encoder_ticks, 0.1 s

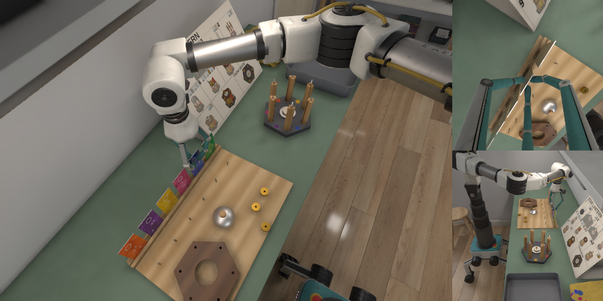R joints 79 36 -82 74 -100 88 40, 612 -158 101, -1 0 -100, -100 3 1, 14, tips 0 -14 199, 11 6 199, -11 7 199. Torso joints 372. Base. Camera 312 67 706, 33 -41 -85, -86 -51 -8
2948,2456,1115,2895,912,3049,2497,14,0,-14,199,11,6,199,-11,7,199,372,0,0,2048

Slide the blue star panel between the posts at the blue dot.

2948,2456,1115,2895,912,3049,2498,14,0,-12,199,10,6,200,-10,6,199,372,0,0,2048
